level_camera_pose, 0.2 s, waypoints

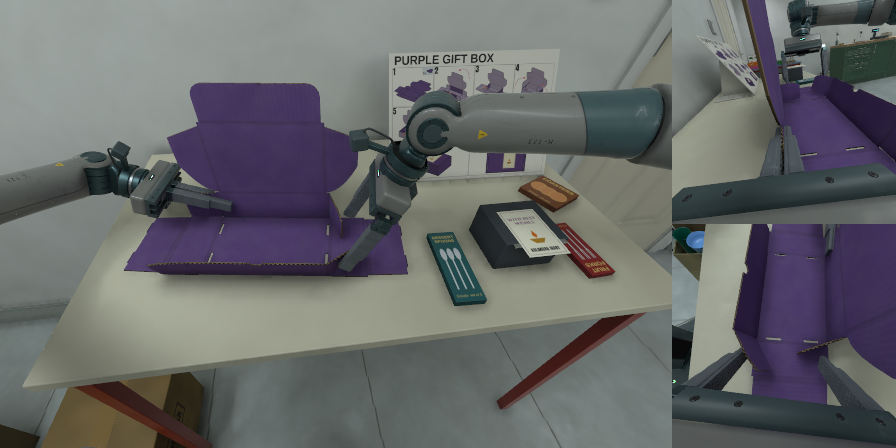R 26 427 398, -42 91 3, 8 1 100, 128. L -238 433 500, 95 30 -2, -2 0 -100, 3. Base. Head 10 45. Camera 477, 0 70 71, 100 0 0
R506607349458591503508501600128 L441608375595530498498500400003 B500500500 E500500

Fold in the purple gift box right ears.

R505607352458591502503500600128 L441609375596530498498500400000
